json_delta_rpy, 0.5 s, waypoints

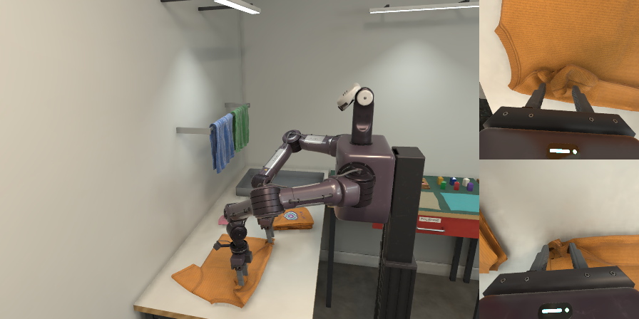R 422 -142 842, -17 0 -99, 0 100 0, 40. L 474 185 845, -9 0 -100, 0 -100 0, 53. Base. Camera 151 1306 1713, 26 -92 -31, -96 -26 -4

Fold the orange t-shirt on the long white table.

{"right": {"position": {"x": -5.3, "y": 0.6, "z": -9.5}, "rotation": {"roll": 0.2, "pitch": 0.2, "yaw": 0.0}, "grip": 0.34}, "left": {"position": {"x": -4.8, "y": -1.5, "z": -10.3}, "rotation": {"roll": 0.0, "pitch": -0.4, "yaw": 0.0}, "grip": 0.45}, "base": {"forward": 0.1, "left": 0.0, "turn_left": 0.0}}
